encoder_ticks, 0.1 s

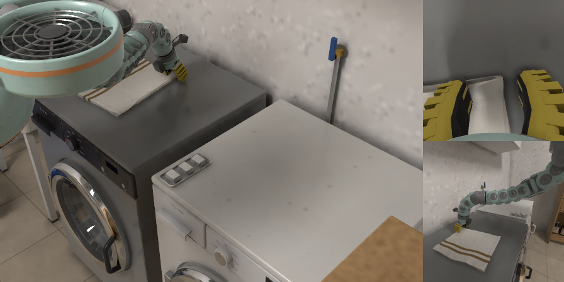R joints 14 20 -23 6 -28 -23 20, 753 172 19, 39 8 -92, 13 -99 -3, 46. Torso joints 628. Camera -248 -1064 958, 54 57 -62, 72 -69 -1
2212,2275,1784,2118,1730,1782,2281,46,628

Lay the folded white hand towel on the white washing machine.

2203,2274,1786,2117,1723,1783,2290,29,627
